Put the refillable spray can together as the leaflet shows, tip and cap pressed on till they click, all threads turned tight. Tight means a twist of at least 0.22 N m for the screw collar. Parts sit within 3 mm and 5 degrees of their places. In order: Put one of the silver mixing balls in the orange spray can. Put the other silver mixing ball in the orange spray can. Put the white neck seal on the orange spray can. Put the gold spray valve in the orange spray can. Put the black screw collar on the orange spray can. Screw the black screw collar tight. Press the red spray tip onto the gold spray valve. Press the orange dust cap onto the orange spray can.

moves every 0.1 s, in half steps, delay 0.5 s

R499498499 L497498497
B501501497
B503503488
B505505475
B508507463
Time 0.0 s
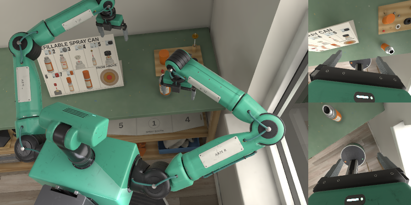C558 R505751419501600500597499474110e573710356 L432743497500600500597500474110e353702449

B511510452
B513512442
B514514433
B516515427
B518515422
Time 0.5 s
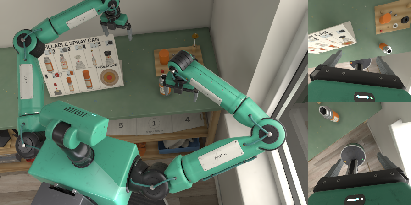C558 R509751417501600500595499469110e574710352 L439743498500600500595500469110e357702453

L499498499 B518515420
B518516419
B517516422
B517515425
B515514432
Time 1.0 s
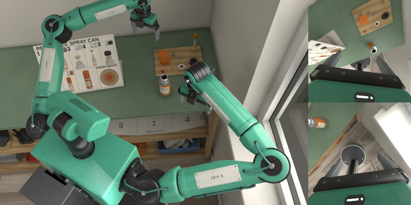C558 R523751403501600500586499448110e572710327 L474743498500600500586500448110e382702472

B514512439
B511510449
B509508460
B506506472
B503504484
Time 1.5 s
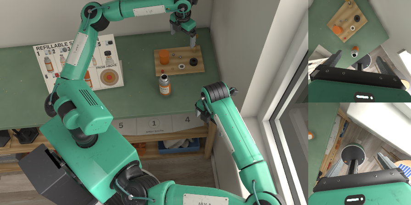C558 R536751383500600500568499427110e561710296 L515743487500600500568500426110e420702488

hold
hold
hold
hold
hold
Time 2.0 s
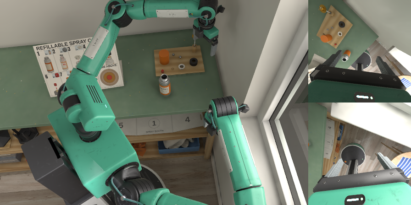C558 R540751370500600500556499417110e550710279 L536743476499600500556500417110e444702493

R497494500 L497494500
R497482500e503484503 L494482500e504486499
R497464500e503466503 L496464499e504468499
R494450500e501454504 L497450500e506456497
R494444500e501454504 L497444500e506456494
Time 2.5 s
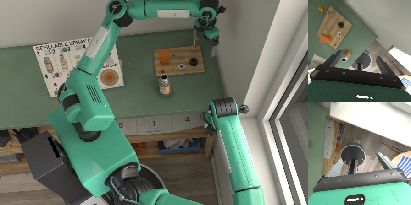C558 R540751370500600500556499417110e549710278 L536743476500600500555500417110e445702493

R497446500e501456504 L497446500e506458494
R499454501e501458504 L497454500e506460497
R497458500e503460503 L497458500e504462499
R497458500e503458503 L497458500e504462499
R497464500e503460503 L496464501e504464501
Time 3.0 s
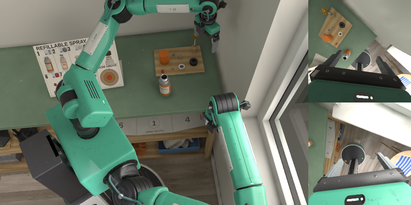C558 R540743370500600500556499417110e549704278 L536735476500600500555500417110e445696493

R497480500e503472503 L494480500e504476501
hold
R497498500
hold
hold
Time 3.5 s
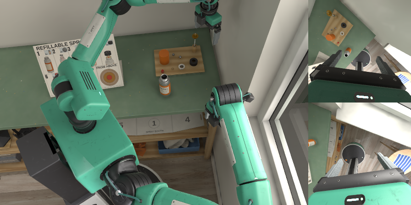C558 R540731370500600500556499417110e549693278 L536723476500600500555500417110e445685492

R490508515506494497500 L490512515500500500460
R481522532513488496500 L481532532500500500460
R474536553517480495500 L474554553500500500460
R471544568523474495500 L468568568500500500460
R468550573526472492500e519518531 L465576573500500500465
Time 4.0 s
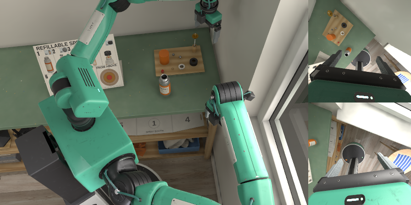C558 R540730370500600500556499417110e549689278 L536722476500600500555500417110e445681493

R467550575528472492500e518518533 L464576572
R465550573528472492500 L464576572
R464550572527472493500 L464576572
R465548573527472493500 L467576572e467538527
R465548573527472493500 L467576572e467538524
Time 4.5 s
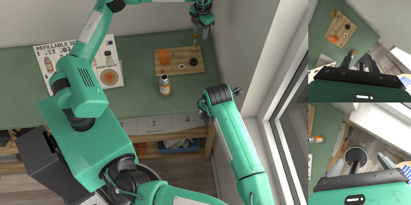C558 R535738382503599514568508427110e552692282 L531734488499600500555500417037e440687499

R465550570528472492500 L465576570e473538521
R464550572528472492500 L464578569
R464548572527472493500 L468582565
R465548570527472493500e516546548 L471586559500500497500
R465548570528472492500e515548547 L475592552
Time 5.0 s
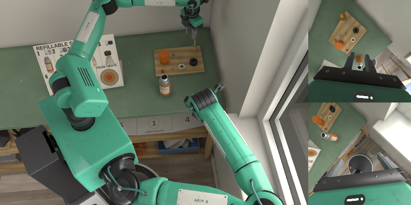C558 R526752401502593537585518450110e557698291 L522755507500600500555500417033e429698508

R465548570528472492500 L476596544
R465548570528472492500 L481600535
R467550569527472493500 L484604527
R465550568527472493500 L491604517e520544497
R465548568528472492500 L493600510e521544496
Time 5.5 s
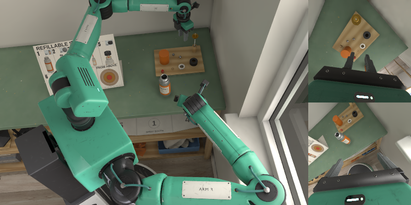C558 R517765420495581558595521478110e562708304 L514777524500600500555499417033e422708513

R467546563528472492500 L496580501
R470542558527472493500 L497556497
R474532545524476493500 L500526497
R480526534523478495500
R477540539523478495500
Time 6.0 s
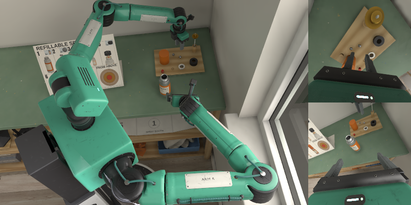C558 R507778439482566573598517508110e564724318 L510805532500600499556499417033e421721515

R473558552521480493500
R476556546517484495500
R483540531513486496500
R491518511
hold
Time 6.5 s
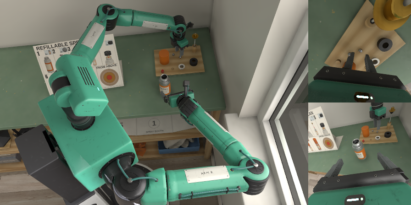C558 R499788452468550580594508533110e562738327 L510815532501600500556499417033e423727514

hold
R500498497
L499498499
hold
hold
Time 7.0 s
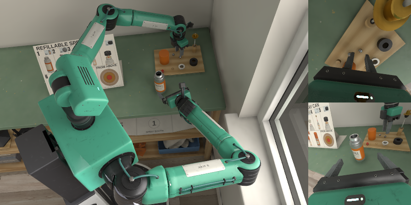C558 R494799461459542581589500545110e559746337 L510815533501600500556499417033e423727514

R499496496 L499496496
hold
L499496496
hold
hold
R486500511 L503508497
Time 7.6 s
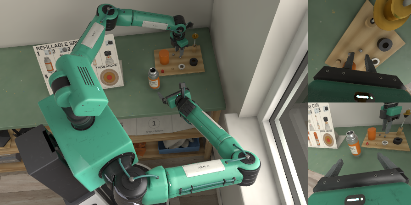C558 R494799461459543581589500545110e559746337 L509815533501600500556499417033e423727514

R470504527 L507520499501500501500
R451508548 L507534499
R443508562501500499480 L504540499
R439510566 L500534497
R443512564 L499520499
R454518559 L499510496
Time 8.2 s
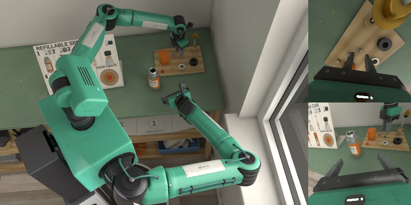C558 R494799462459543581589500545110e558747338 L510816532501600500556499417033e423727514

R467522552 L500504494
R478520541
R484516530 L500498497
R491508517
R494502506
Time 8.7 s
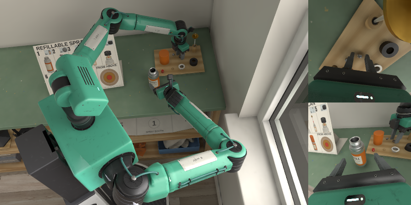C558 R479802477459542581589500545090e550757354 L511824533500600500556500417033e427732513

hold
hold
hold
R499498499500500500460 L500496497500500500466
R499498499500500500460
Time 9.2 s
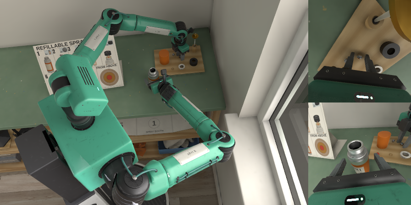C558 R473807487459542581589500545090e543761364 L511825533500600500556500417033e427733513

R500498497500500500460
R499498496501500501460 L497498497
R499498496500500500490
R499498496500500500490
R503498489500500500490 L500484497
